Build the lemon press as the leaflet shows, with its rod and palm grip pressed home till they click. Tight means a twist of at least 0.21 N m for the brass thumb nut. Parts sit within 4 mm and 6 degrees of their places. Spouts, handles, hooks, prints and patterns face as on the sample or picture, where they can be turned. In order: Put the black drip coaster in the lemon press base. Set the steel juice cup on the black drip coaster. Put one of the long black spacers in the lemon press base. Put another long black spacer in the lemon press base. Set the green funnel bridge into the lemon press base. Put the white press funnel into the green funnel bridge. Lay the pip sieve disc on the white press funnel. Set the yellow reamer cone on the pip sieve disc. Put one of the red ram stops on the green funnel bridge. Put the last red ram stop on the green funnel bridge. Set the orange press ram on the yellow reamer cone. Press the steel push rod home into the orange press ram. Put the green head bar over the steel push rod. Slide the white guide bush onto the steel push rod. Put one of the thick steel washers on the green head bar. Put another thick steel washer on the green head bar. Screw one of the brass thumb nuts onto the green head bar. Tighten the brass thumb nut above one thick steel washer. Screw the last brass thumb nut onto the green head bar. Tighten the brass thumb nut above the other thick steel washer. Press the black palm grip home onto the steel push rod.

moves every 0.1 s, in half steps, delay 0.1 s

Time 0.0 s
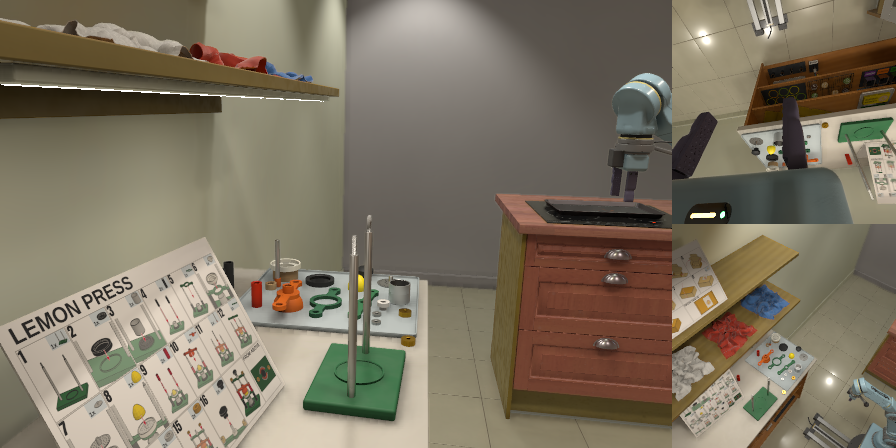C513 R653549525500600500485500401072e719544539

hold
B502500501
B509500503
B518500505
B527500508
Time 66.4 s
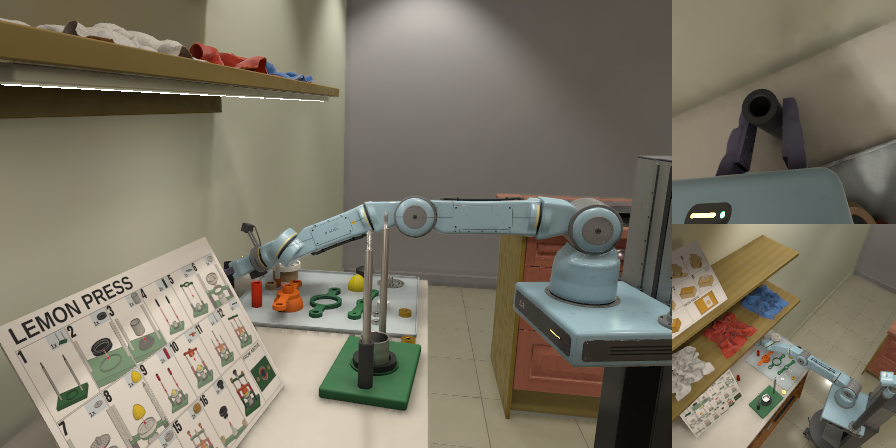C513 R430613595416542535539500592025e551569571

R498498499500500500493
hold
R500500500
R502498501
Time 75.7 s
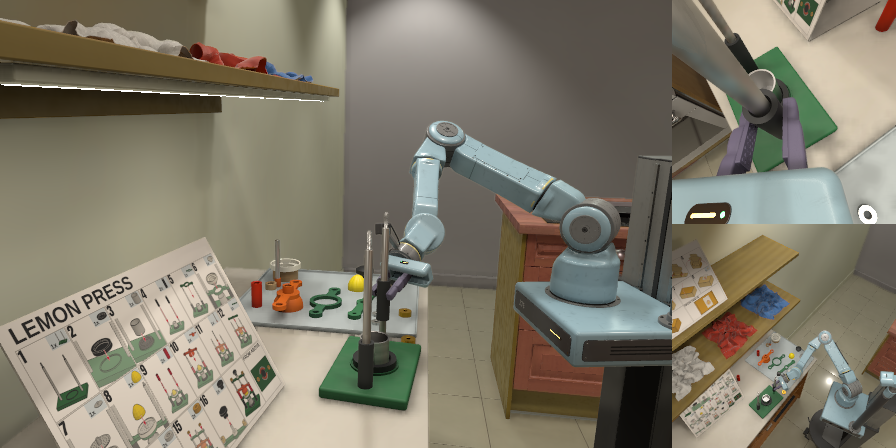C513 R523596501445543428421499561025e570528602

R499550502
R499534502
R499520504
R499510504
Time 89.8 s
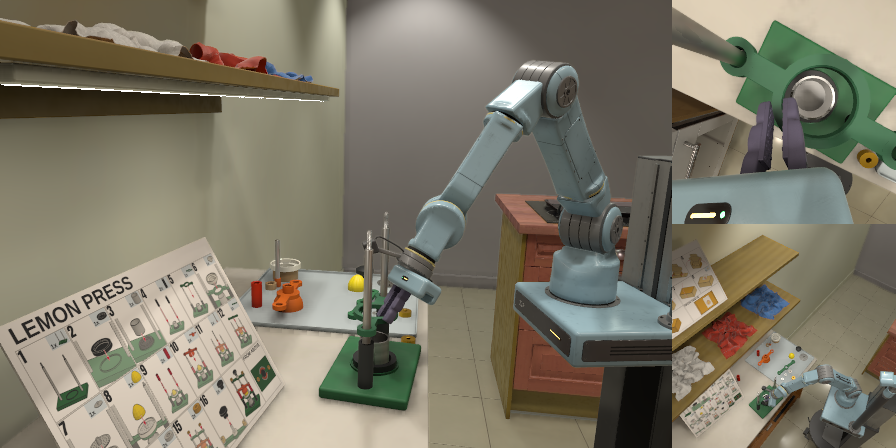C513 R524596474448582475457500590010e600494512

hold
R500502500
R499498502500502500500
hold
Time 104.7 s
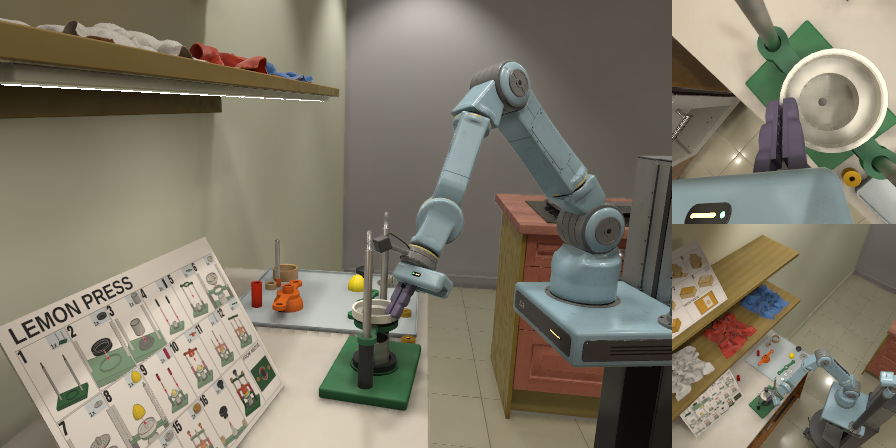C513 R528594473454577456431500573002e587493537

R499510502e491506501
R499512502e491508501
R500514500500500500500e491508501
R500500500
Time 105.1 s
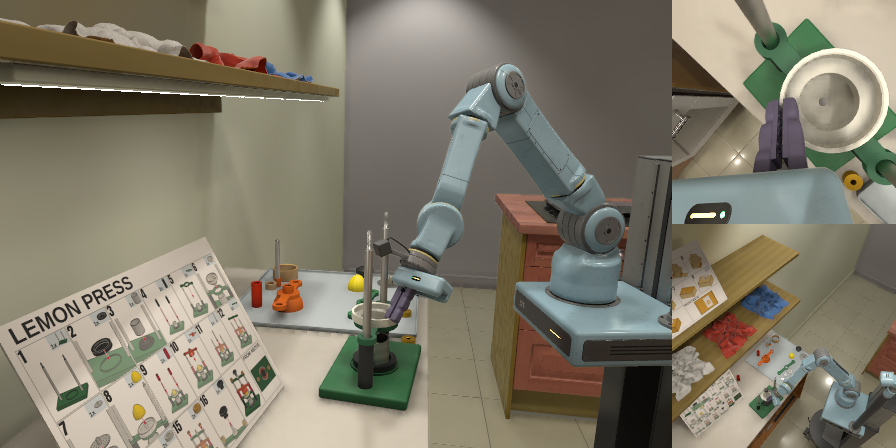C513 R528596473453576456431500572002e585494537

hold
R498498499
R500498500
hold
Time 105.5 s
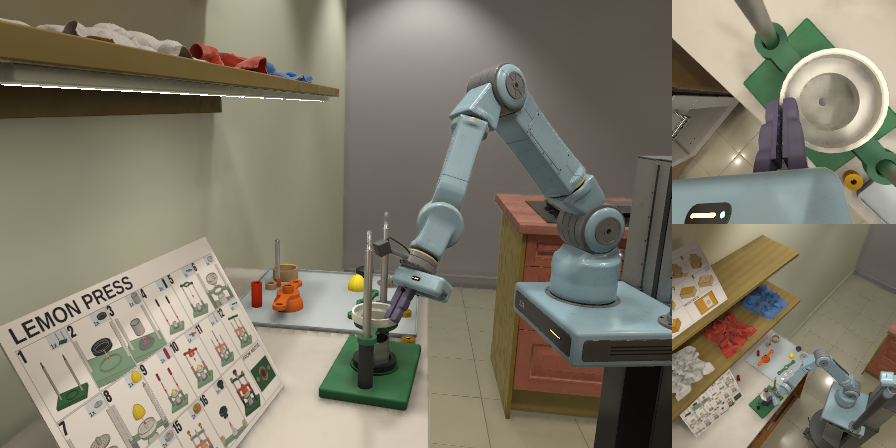C513 R528595473454577456431500573002e585494537

hold
R500498500500500500510
R500498500500500500506
hold
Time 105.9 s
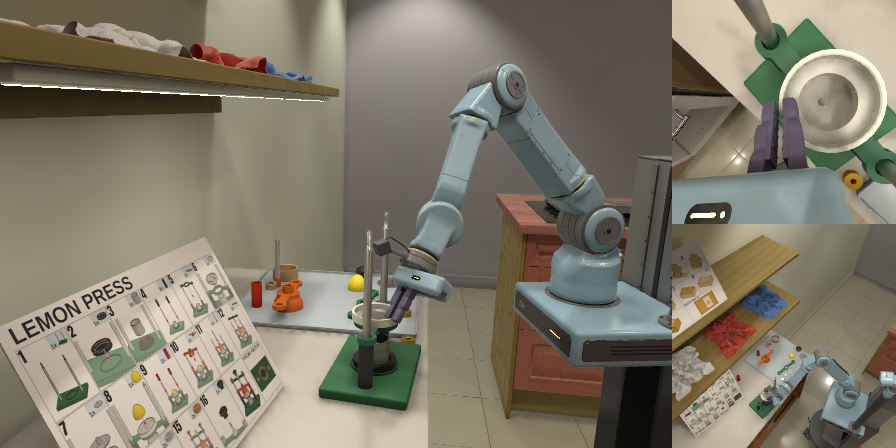C513 R528595473454577456431500573011e586494537

hold
R499494502
R497482503
R500464506
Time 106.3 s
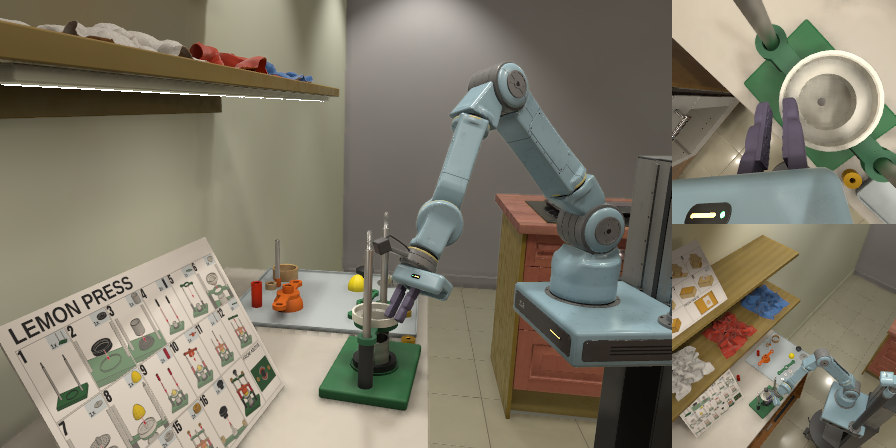C513 R528594474453577456431500573012e586494537

R508444513500502500500
R518426521
R527412528500504500500
R529414541500506500500
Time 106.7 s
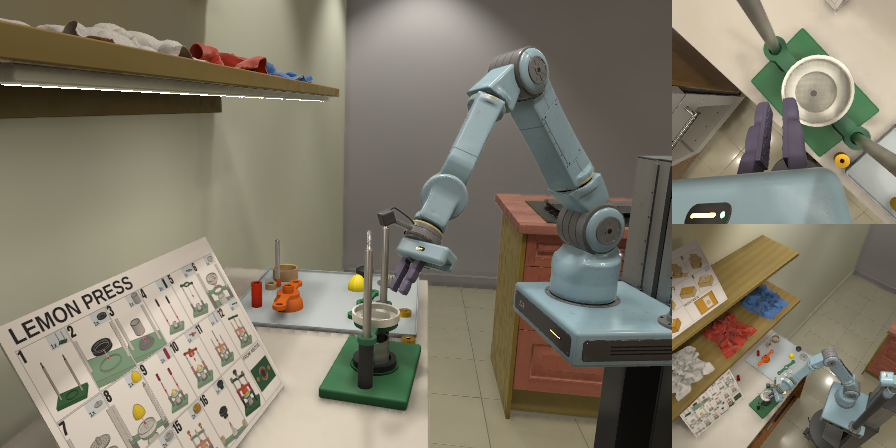C513 R530580477453576456432500573012e596486538

R531428561500508500500
R526454576500510500500
R516484575500510500500
R510506571501510498500
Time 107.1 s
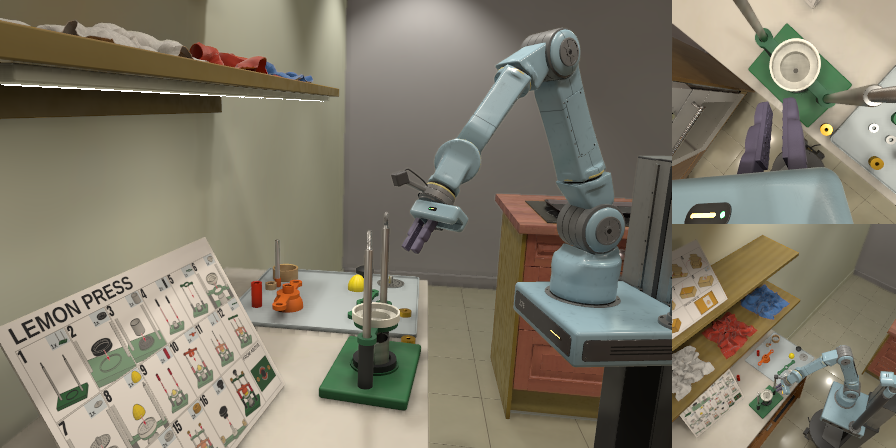C513 R537567491450576459437500578012e614475545

R507516570501510498500
R506520565500508500500
R505520561502508501500
R505522561500508500500
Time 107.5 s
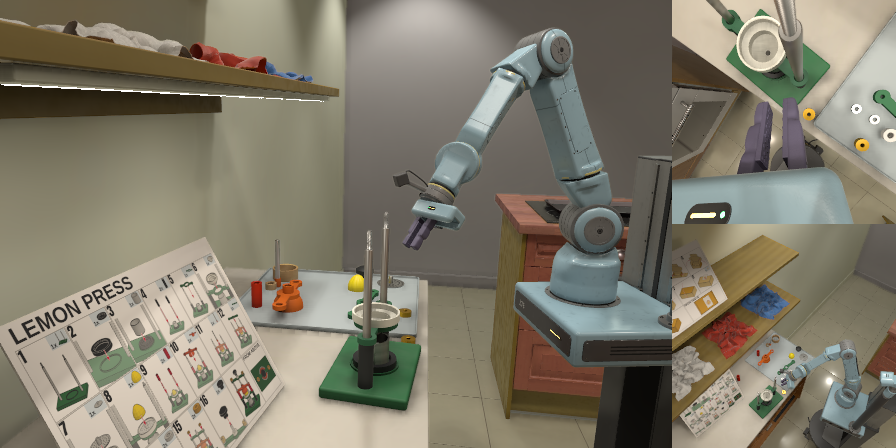C513 R538570506447577463443500582012e614474556

R505526567500508500500
R503532581500510500500e488510563
R506534584500510500500
R508536591500512500500
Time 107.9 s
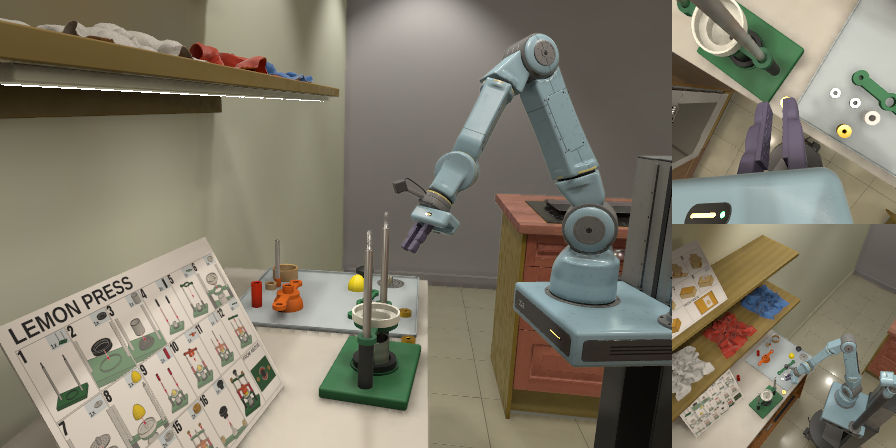C513 R540576522445577467448500586012e612476569

R507540599500514500500
R509542602500514500500
R509540602500512500500
R508540604500512500500
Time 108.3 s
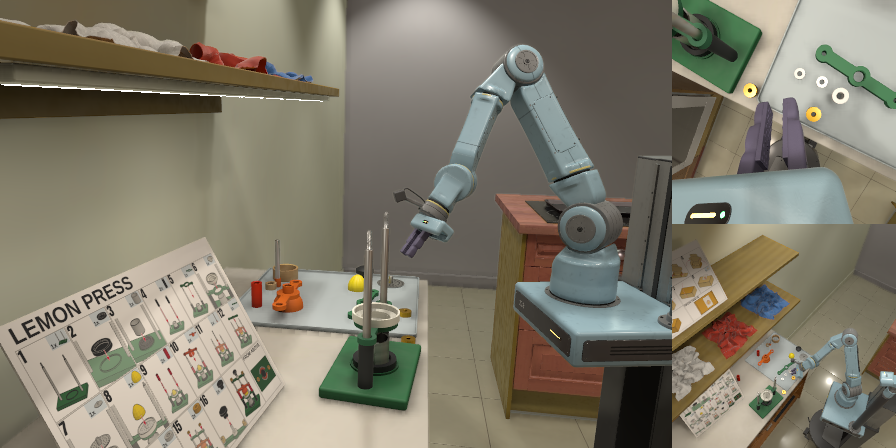C513 R541585543442576472457500590012e610480586

R507540601500512500500
R507540599500514500500
R509538602500514500500
R509540602500514500500
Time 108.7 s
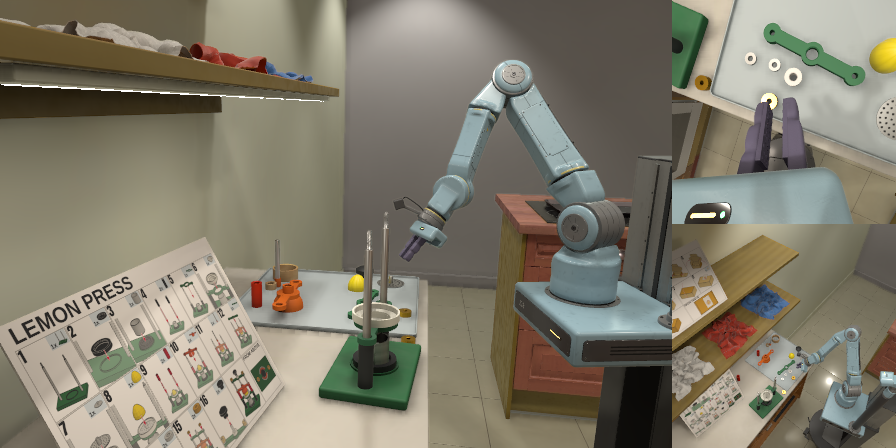C513 R543594566439576478466501594012e612488605

R507540599502512501500
R509540602503512499500e523534558
R509538600501514498500e526534555
R507538599500514500500e528538556
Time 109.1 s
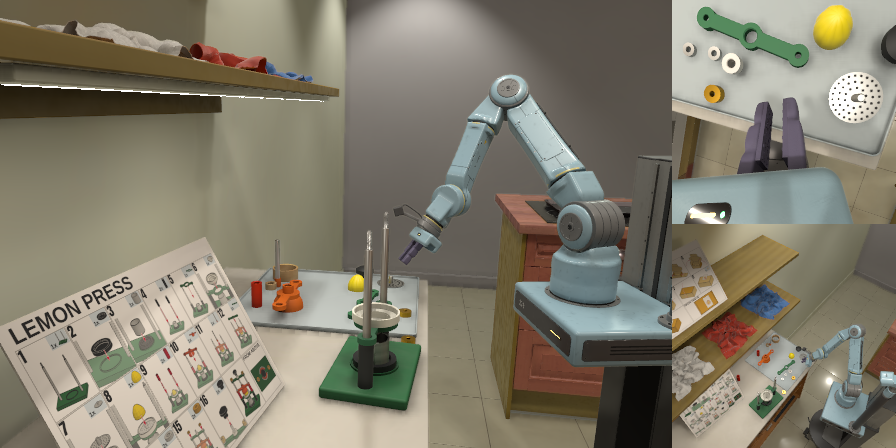C513 R545602588438577484475500597012e617496620

R507536589500512500500e528536549
R507528574500510500500e524530537
R506522559500506500500e520524530
R505520550500506500500
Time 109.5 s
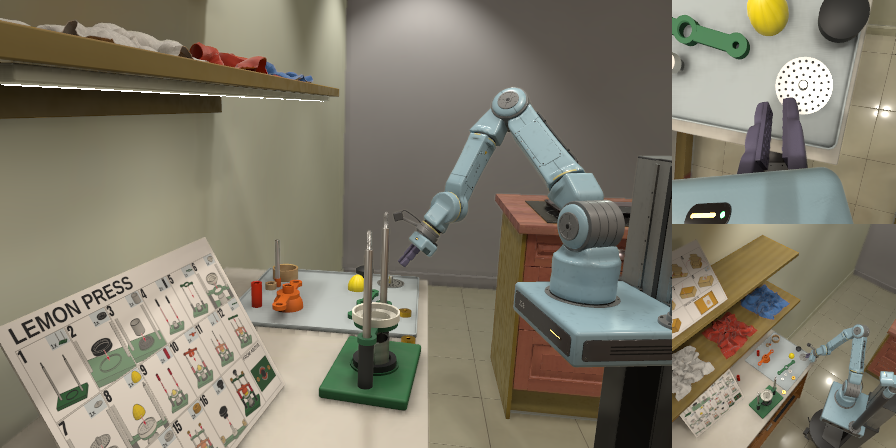C513 R547609606437576489483500599012e623504631

R503514537
R501506515500502500500
hold
hold
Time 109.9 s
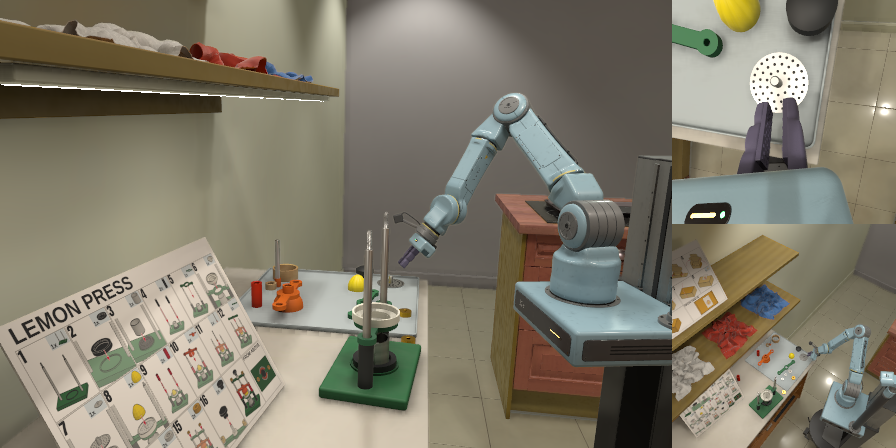C513 R548612613436576491486500599012e626507635

hold
hold
R489504496500500500513
R478510495
R468518496
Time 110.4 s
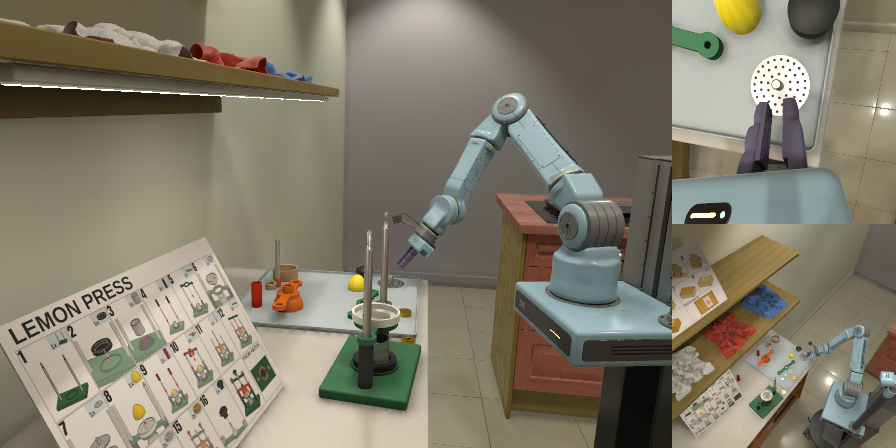C513 R546613612436576491486500599015e624508635

R466524495
R474528496
R487532496
R495528496
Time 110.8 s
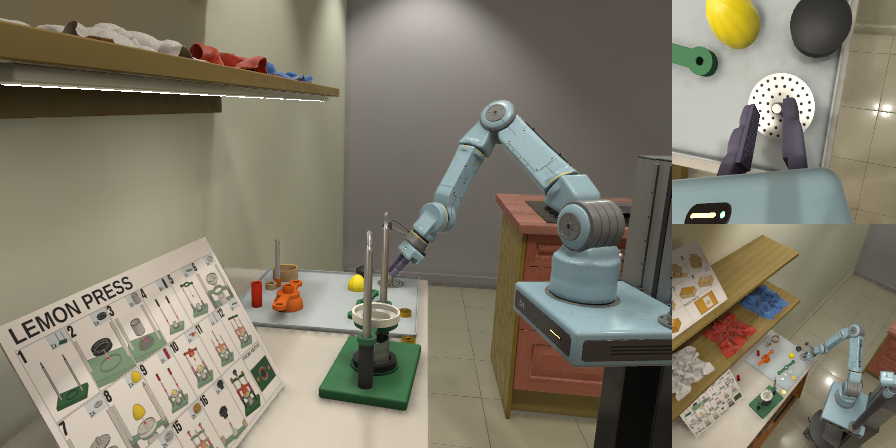C513 R540618611436577491486500599025e617512635

R499522496
R501510496
hold
hold
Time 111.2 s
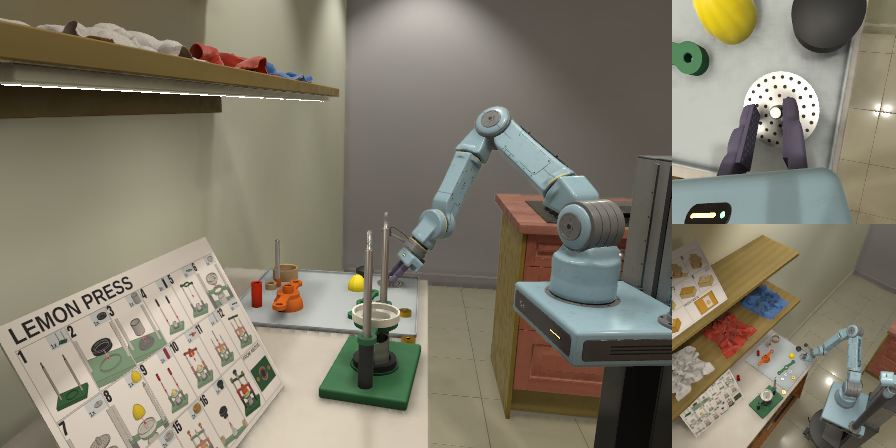C513 R540622611436576491486500599025e615517637

R500500500
hold
hold
R500502500
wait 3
R500500500502500501483
hold
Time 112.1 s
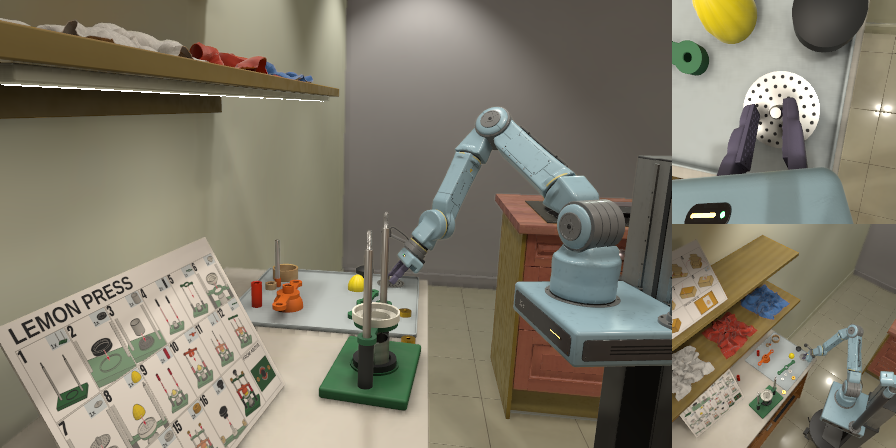C513 R540622610436577491486500599025e614517637

hold
hold
hold
hold
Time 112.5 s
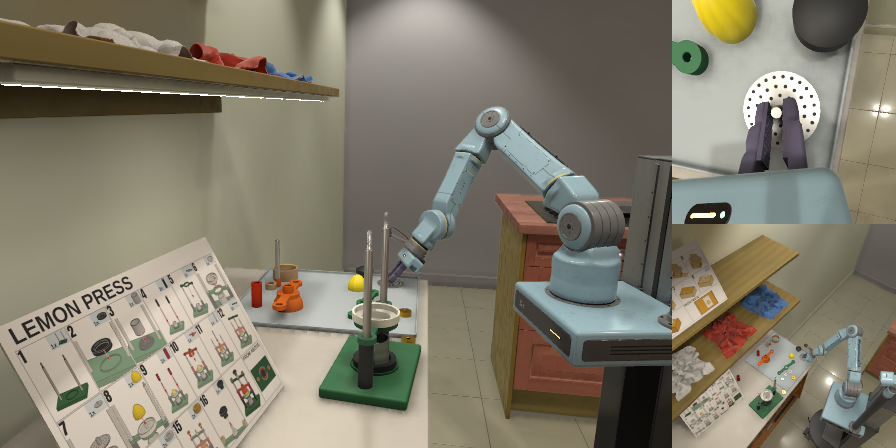C513 R540622610436576491486499599011e614517637

R500500500500500500496
R500500500500500500504
R502492501
R502476501
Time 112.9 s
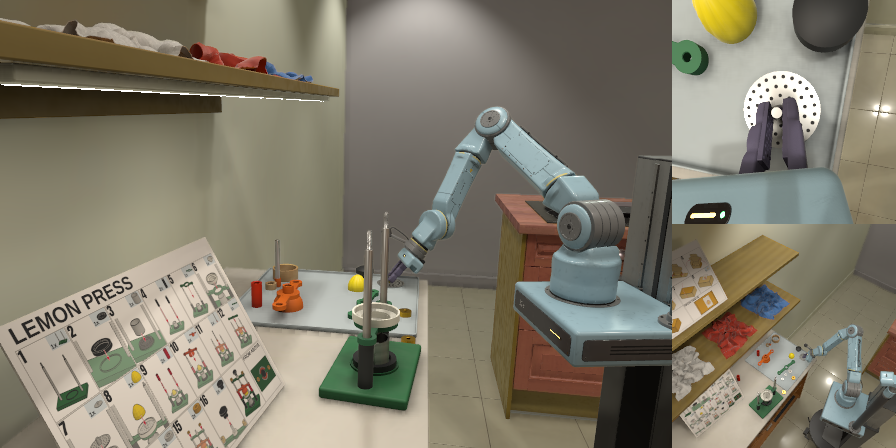C513 R540622610436576491486500599010e614517637

R502458492
R503442478
R505442451500498500500
R510456419
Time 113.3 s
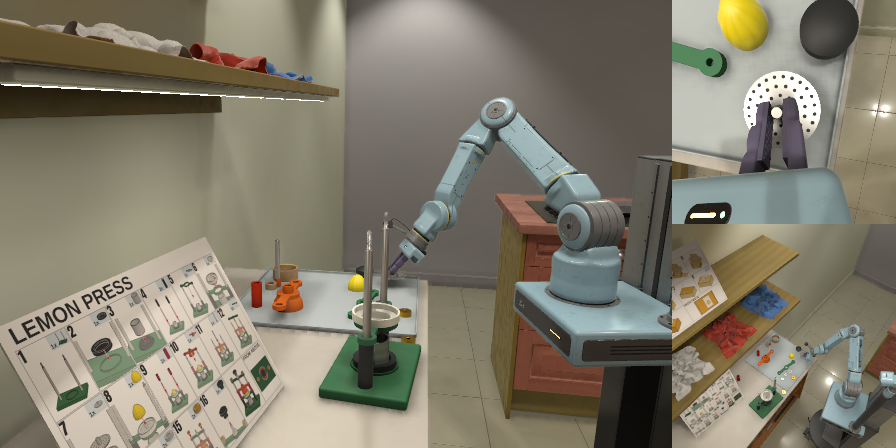C513 R540616609436576491486500599011e617509632

R509466402500496500500e470452438
R511470396e467454432
R513470395500496500500e469460433
R513468395500496500500e474462432
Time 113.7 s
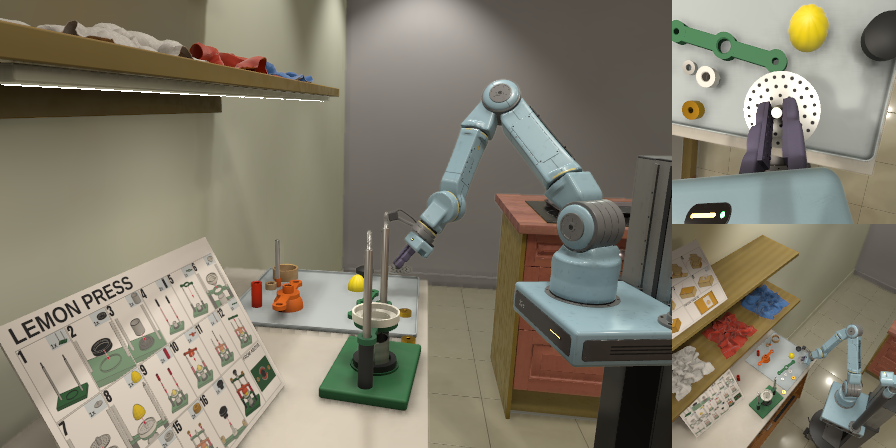C513 R542605588436576490484499599011e612498619

R512468399500496500500
R511470396500496500500
R511470396500496500500
R513470397500494500500
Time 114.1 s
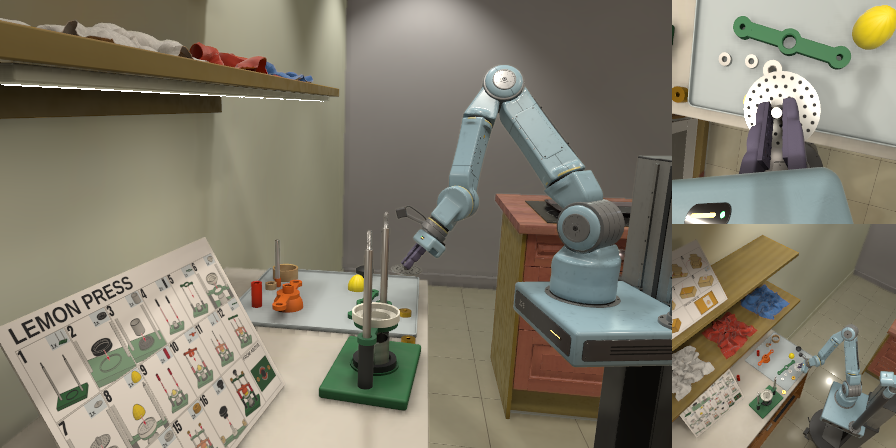C513 R545599568437576488481499598011e606490603

R513468397
R513468397500496500500
R513470397500496500500
R512470399500496500500
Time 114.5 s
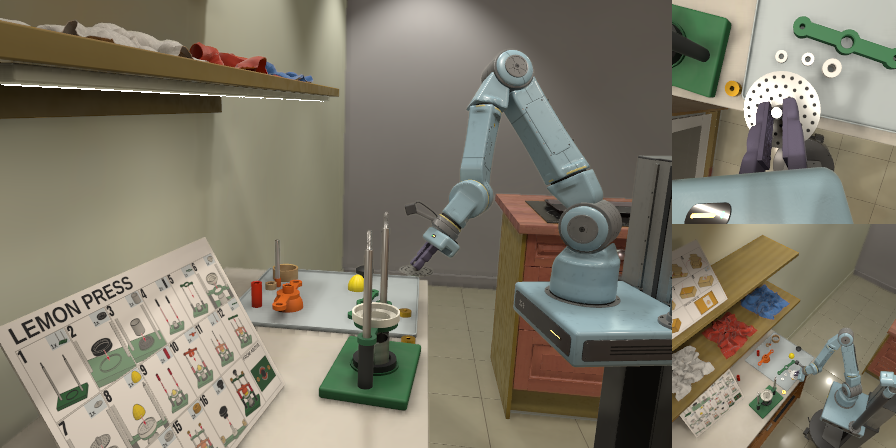C513 R548591542437576486477499597011e604482584

R510470398500496500500
R509470396498496499500
R502474398498496499500
R492478396500494500500
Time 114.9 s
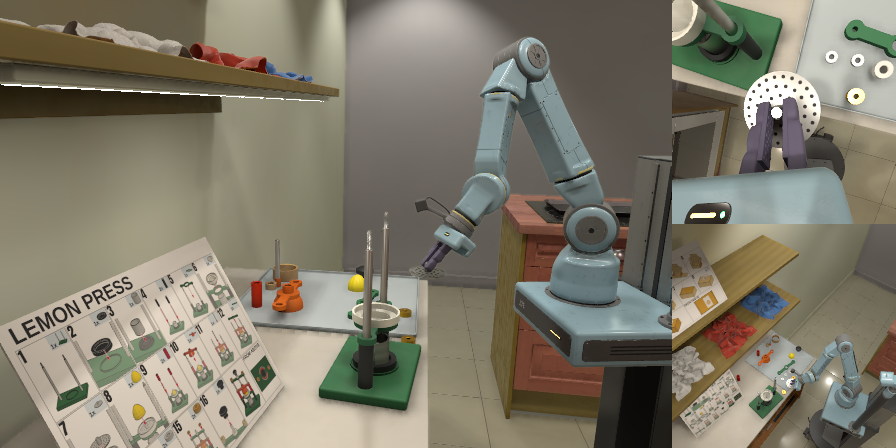C513 R550585519438576484475500597011e607478566

R477486396
R461496401500496500500e452528455
R443506412500496500500e434540464
R428516424500496500500
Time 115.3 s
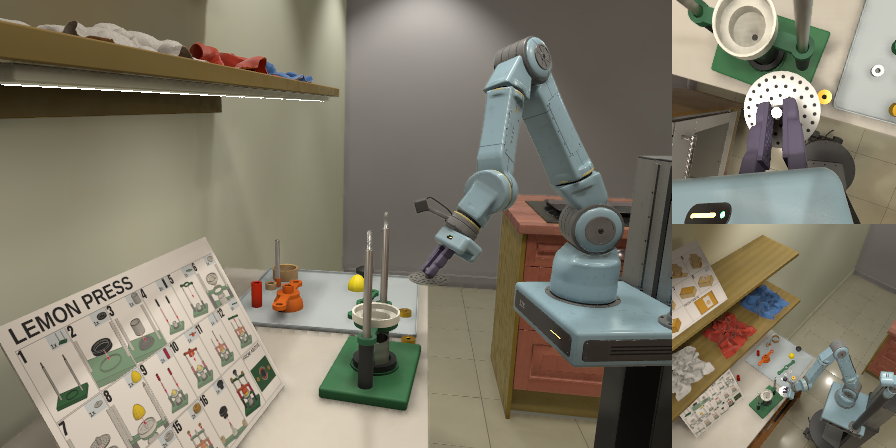C513 R545582497438577482472499596011e601481553

R426522438498496499500
R429526454
R439522474499498502500
R456520492
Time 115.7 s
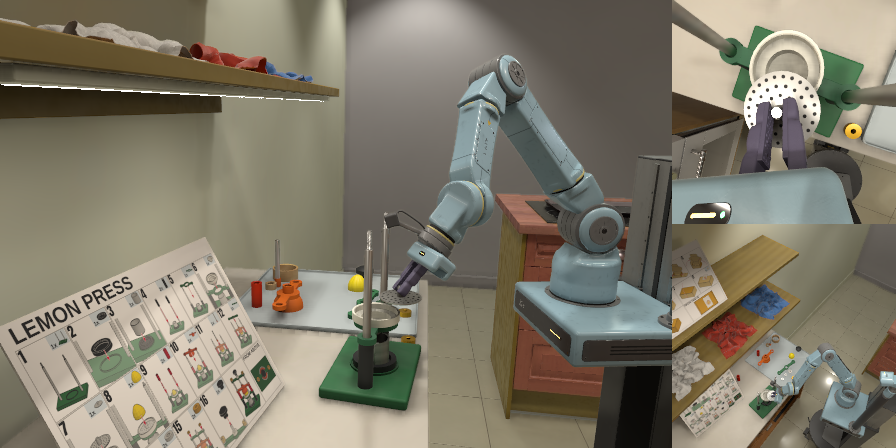C513 R530586482439577481470500595010e587491546

R474512502
hold
hold
R501500503
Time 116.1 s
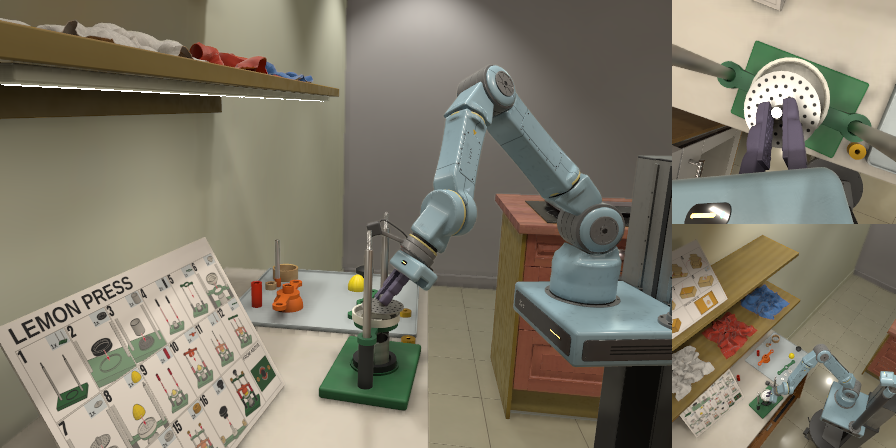C513 R523589481439577480469499595011e582495545

R499500502
hold
hold
R495500503
R491502503
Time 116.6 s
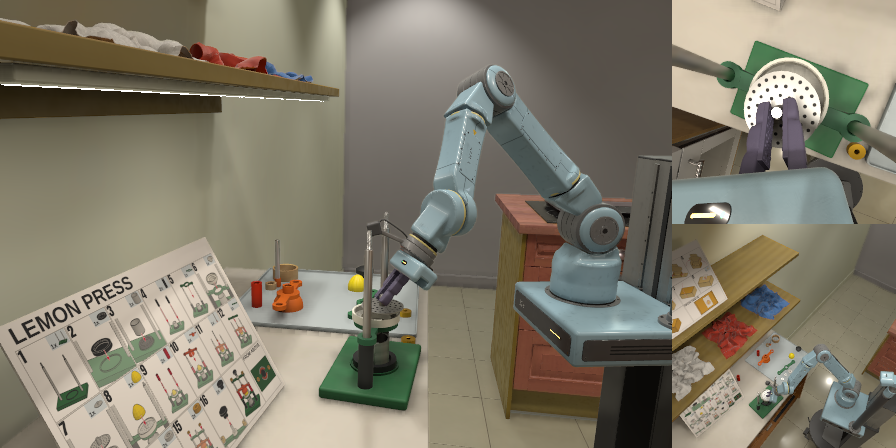C513 R523589481439577480469499595011e582495545

R491504503
R491504503
R493506502e489510507
R496510501
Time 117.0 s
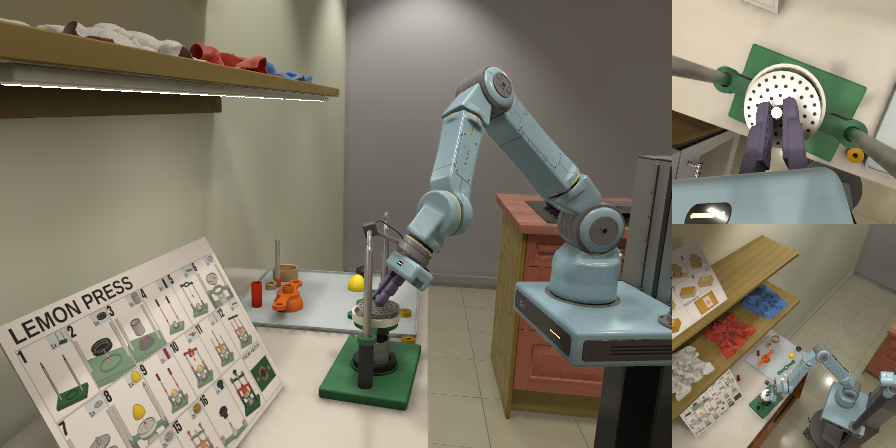C513 R521590482439577480469499595011e581496546

R496510501
R498510499
R500510500
R500512500
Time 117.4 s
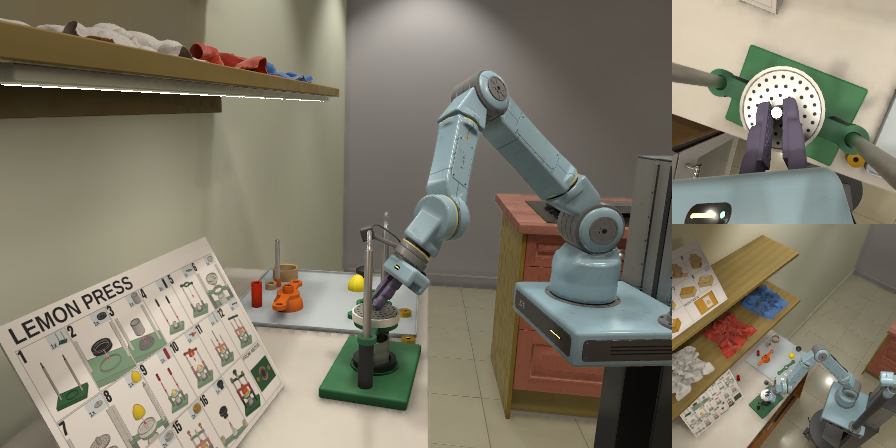C513 R520592482439577480469499595011e579498546

R500512500
R500512500
R499510502
R499512502
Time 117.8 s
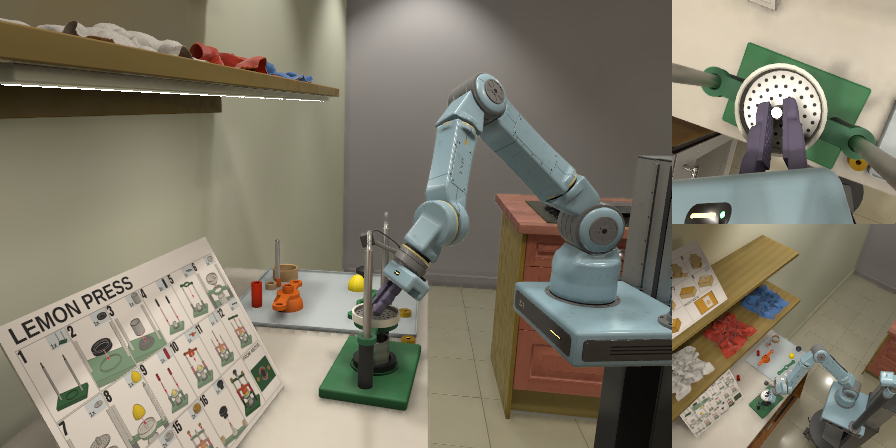C513 R520594482439576480469499595011e578500546

R500500500500500500500
hold
R498498499
hold
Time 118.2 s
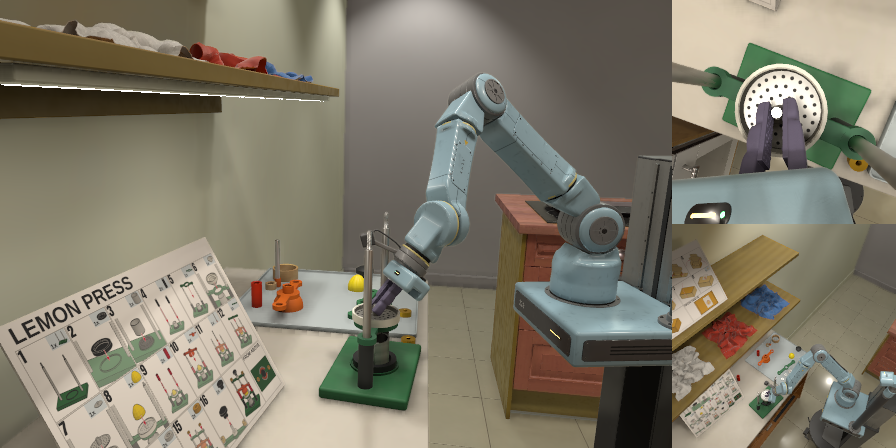C513 R520594482438576480469499595010e578500546

hold
hold
R500498500500500500510
R502498501500500500509
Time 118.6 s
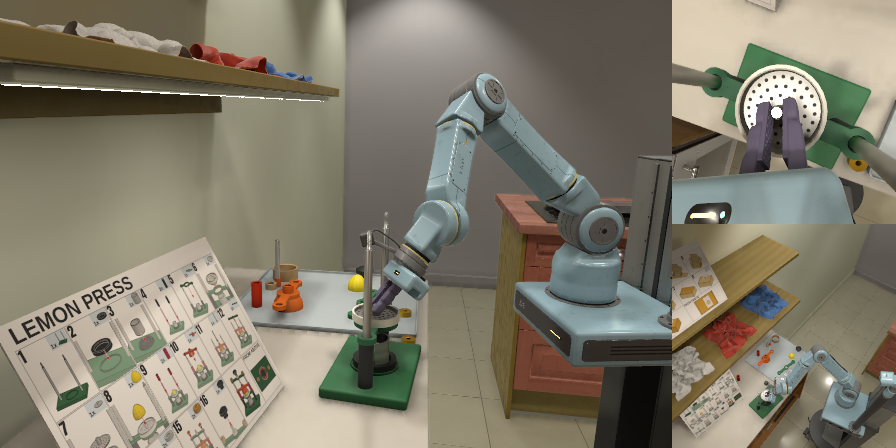C513 R520594482438576480469499595011e578499546

hold
hold
R500498500
R499488504
R501476504
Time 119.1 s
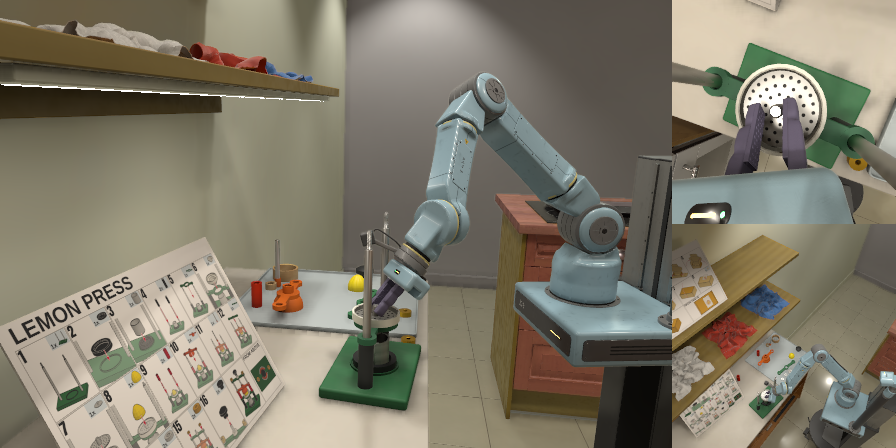C513 R520594482438576480469499595020e578499546

R511460504
R528446503
R556444504501502498500
R578448507e567446507
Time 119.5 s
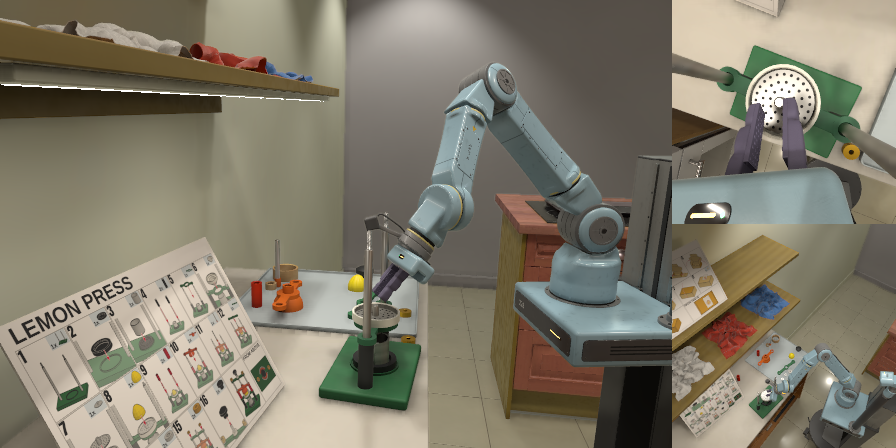C513 R523585483438576480469499595020e585493547

R591450511501502498500
R587456524501504498500
R572470551501506496500
R548488579500508494500
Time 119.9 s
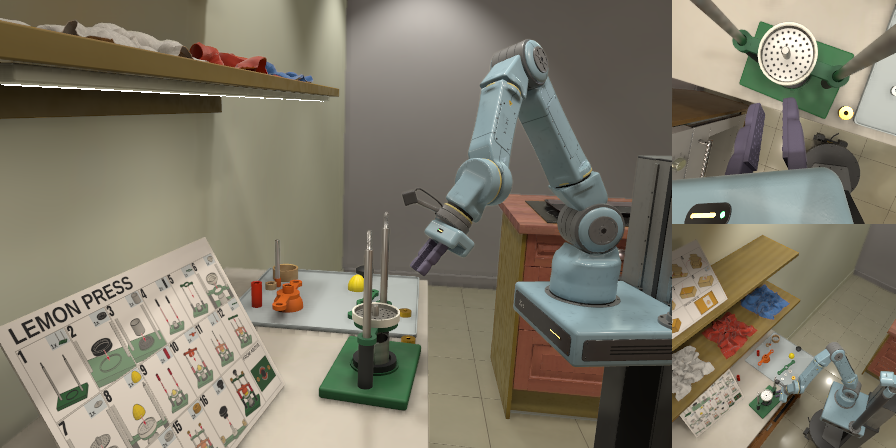C513 R542574486439577481471500596020e602480548

R517508594500508494500
R497522600502506494500e519490540
R483530602502506494500
R480532601499508496500
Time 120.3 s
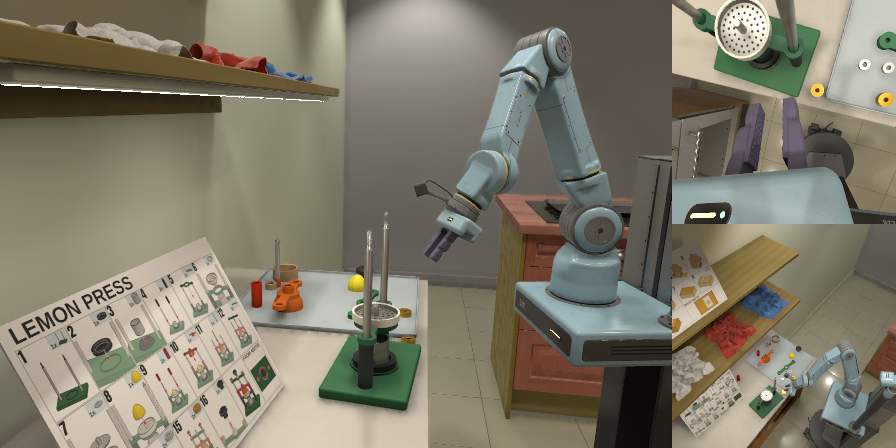C513 R547575505441579485475500597020e613474556

R478534598499508496500
R476534599502508494500
R478534598502506494500
R478532598501506496500
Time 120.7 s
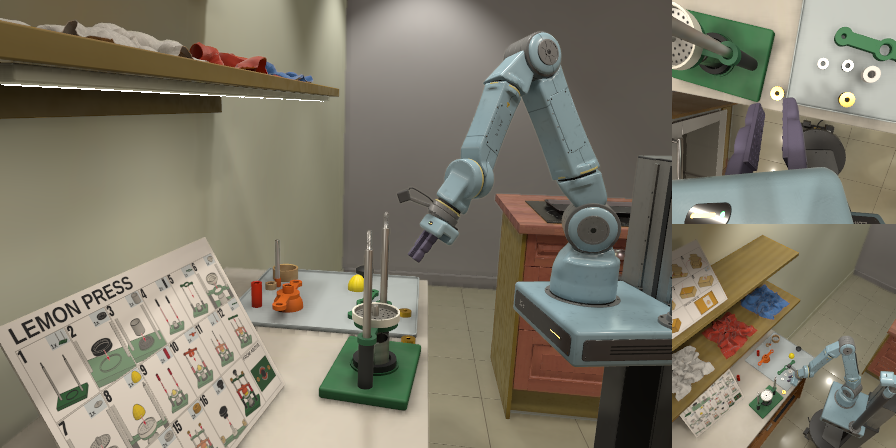C513 R543582527444582488481501598020e611476565

R478532598501506496500e479520565
R477532596501508496500e481522563
R478532598499508496500e484522560
R478532598500506494500e486522556
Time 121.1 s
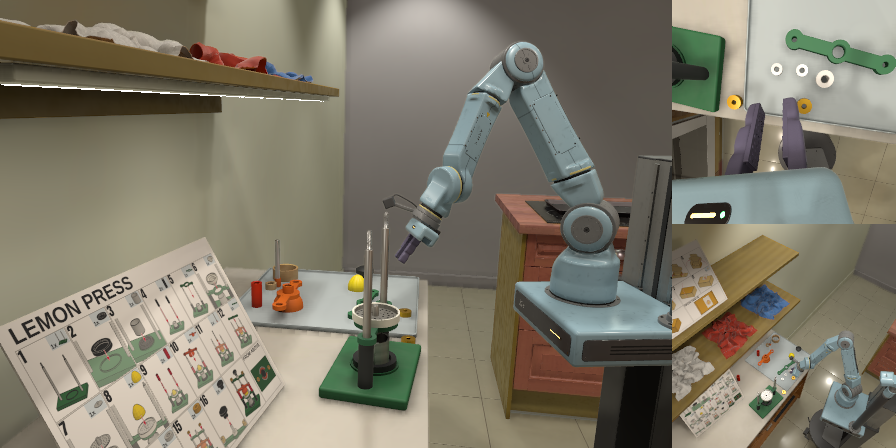C513 R538589549446584492486501599020e606480578

R478532598502506494500e485524552
R479532596501508496500e487524546
R479530596501508496500
R479530596501506496500
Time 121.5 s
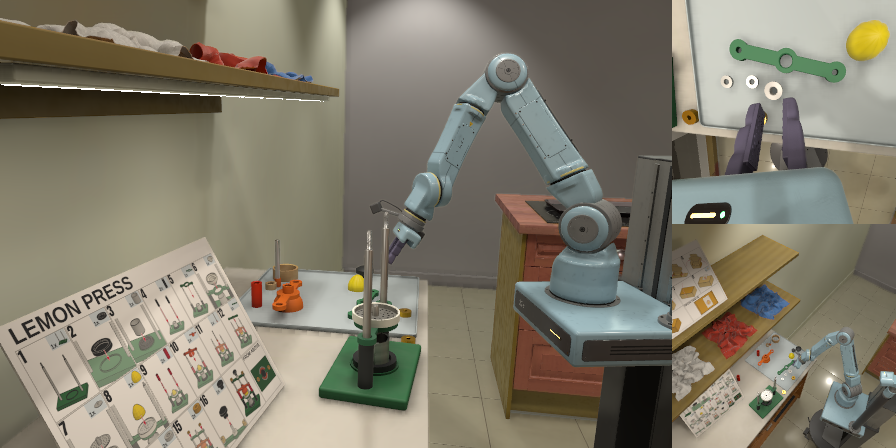C513 R533596571449586495491501600020e603485590

R476532598501506496500
R478530594501506496500
R483526577501506496500
R486520561
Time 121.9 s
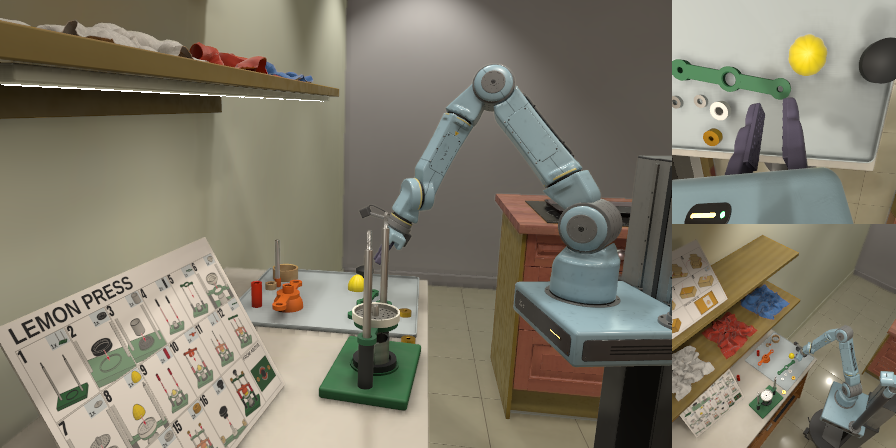C513 R529603592451587498496500600020e599491597

R488516551501504498500
R491514541501504498500
R495506522
hold
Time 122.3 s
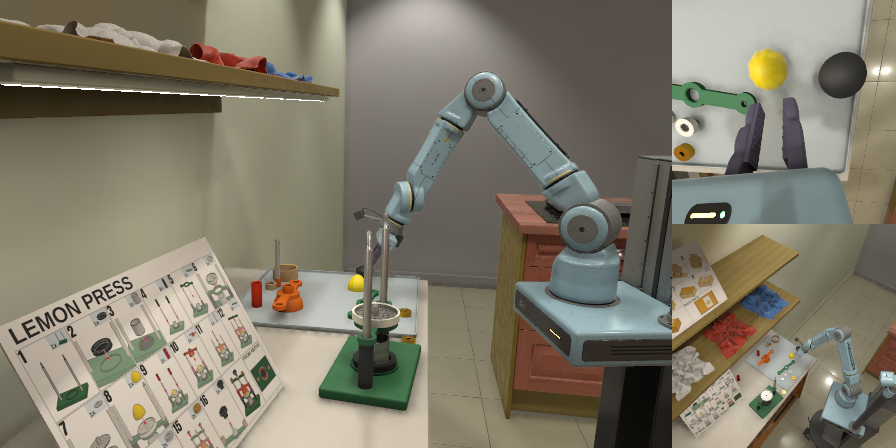C513 R526607604453588499499500600020e596495600

hold
R500500500
R497502501500500500540
R490506499500500500540
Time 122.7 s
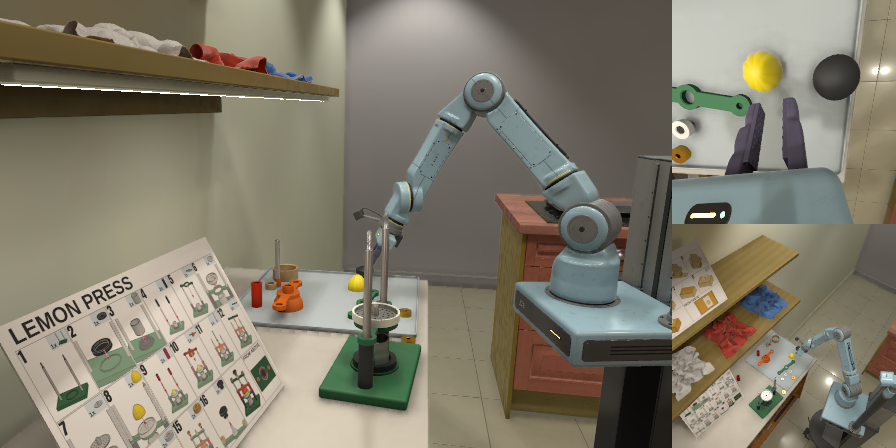C513 R526607605453588500499500600020e596495600

R482510498500500500540
R475512500501500498533
R473512499
R473514498500500500500
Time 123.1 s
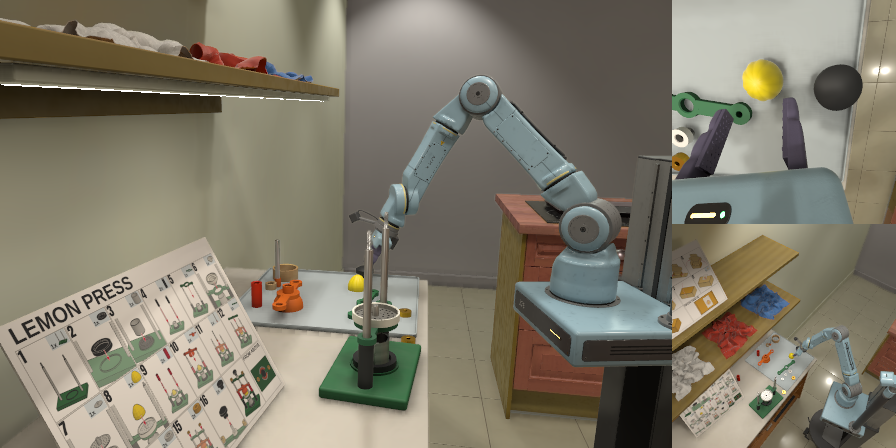C513 R522609605453588500499500600061e592497598

R477516501
R481522500
R488528498
R494534500
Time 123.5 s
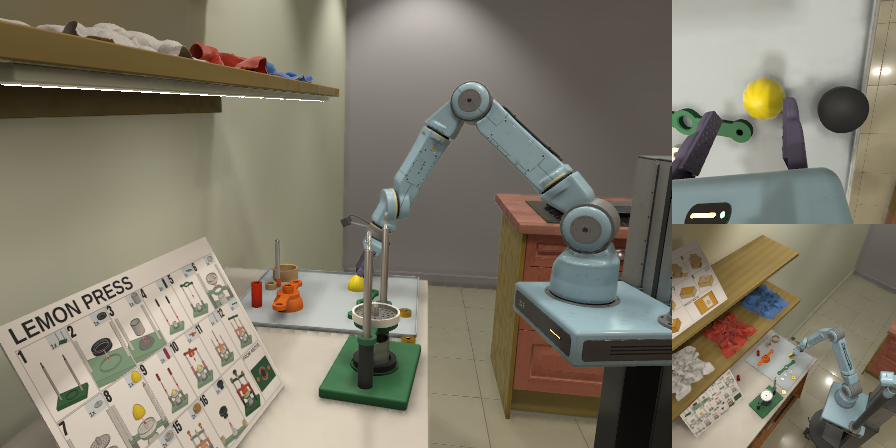C513 R517613605453589500499500600066e587501597

R498534499
R501528498
R501522496
R499512496
